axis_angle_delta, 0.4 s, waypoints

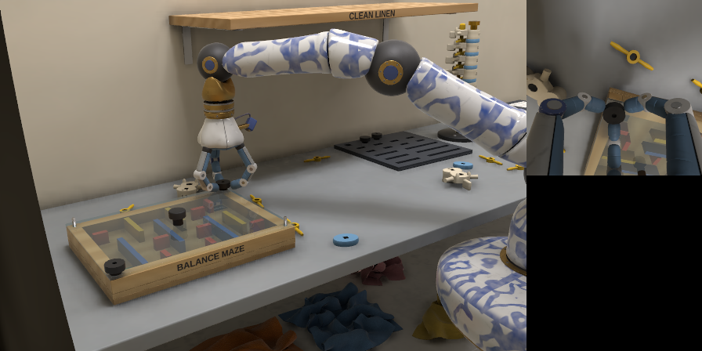R 507 420 49, 0 0 -100, -98 21 0, 30, tips 0 -22 133, 20 12 132, -20 12 133. Base. Camera -462 912 433, 81 -49 -32, -53 -85 -3

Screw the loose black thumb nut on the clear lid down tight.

position: 0.0 0.0 0.0; rotation: 0.00 0.00 1.00 16.0; gripper: 2.5; thumb: 0.0 0.1 0.0; index: -0.3 -0.2 -0.1; middle: 0.2 -0.1 0.0
base: 0.0 0.0 0.0
